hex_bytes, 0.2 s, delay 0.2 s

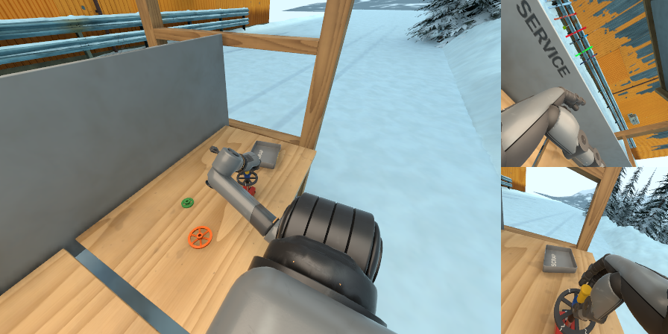R -15 539 619, -6 94 35, 76 -18 62, 32, tips 17 20 124, 25 68 125, 6 69 125, -13 40 67. L -577 78 -138, 18 -10 98, 93 -30 -20, 96, tips 17 13 122, 29 -106 123, 6 -107 125, -18 -107 121. Base. Head -62 41. Camera 706, 0 65 76, 100 0 0

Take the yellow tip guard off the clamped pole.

800800800800800800E5F80081680180080080080082D802800800800800800800800800800000800800800800800800800800800800800800800800800800800
